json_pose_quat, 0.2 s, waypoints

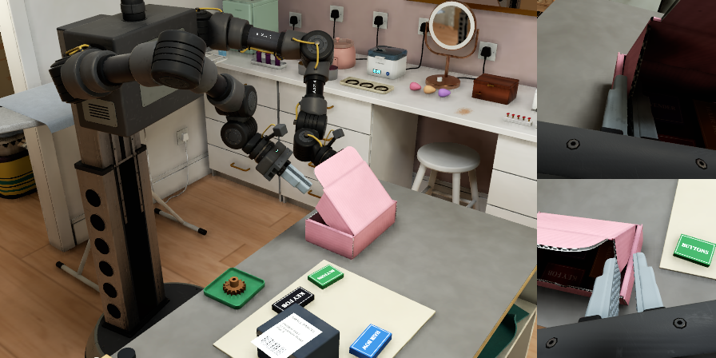R 617 -107 171, 80 11 -59, 19 -98 8, 15. L 696 103 91, 94 -18 -30, -19 -98 -2, 2. Base. Camera 1177 -1274 881, -43 77 -47, 88 48 -2
{"right": {"position": [0.617, -0.107, 0.171], "rotation": [0.009, -0.886, -0.104, -0.451], "gripper": 0.015}, "left": {"position": [0.696, 0.103, 0.091], "rotation": [0.050, 0.802, -0.082, 0.589], "gripper": 0.002}, "base": [0.000, 0.000, 0.000]}

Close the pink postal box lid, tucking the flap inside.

{"right": {"position": [0.618, -0.118, 0.188], "rotation": [0.020, -0.869, -0.262, -0.420], "gripper": 0.018}, "left": {"position": [0.696, 0.103, 0.089], "rotation": [0.050, 0.804, -0.082, 0.587], "gripper": 0.000}}
